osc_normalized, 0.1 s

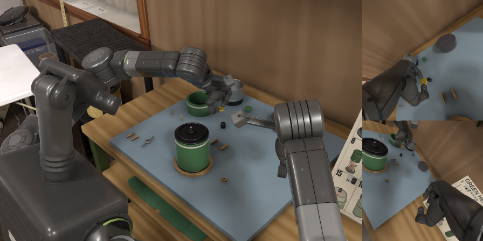R 449 -280 186, -1 0 -100, 88 47 -1, 16, tips 17 25 106, 17 69 108, 6 44 74, -10 40 66, -21 39 59. L 586 36 115, 0 0 -100, -99 -16 0, 8, tips 18 -30 107, 18 -62 108, 7 -45 63, -10 -43 56, -22 -42 51. Base. Camera -84 -587 745, 52 62 -59, 74 -67 -6

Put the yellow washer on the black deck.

[0.000, 0.000, 0.000, 0.000, 0.000, 0.000, 0.66, 0.000, 0.000, 0.000, 0.000, 0.000, 0.000, 0.000, 0.000, 0.000, 0.000, 0.000, 0.000, 0.000, 0.000, 0.000, -0.119, -0.026, 0.064, -0.006, 0.001, -0.068, 1.00, 0.000, 0.000, 0.000, 0.000, 0.000, 0.000, 0.000, 0.000, 0.000, 0.000, 0.000, 0.000, 0.000, 0.000, 0.000, 0.000, 0.000, 0.000]
